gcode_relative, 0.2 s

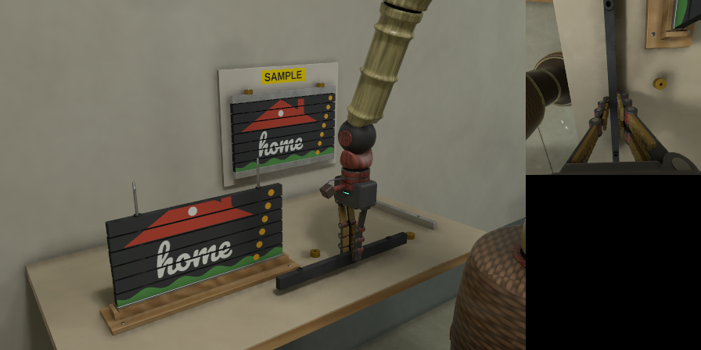R 468 -100 48, 0 0 -100, 94 -33 0, 14. Base. Camera 20 820 538, 59 -76 -29, -80 -61 -2

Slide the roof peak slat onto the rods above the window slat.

G91 G1 X5.2 Y6.7 Z29.2 A-0.1 B-0.1 C3.1 S0.0
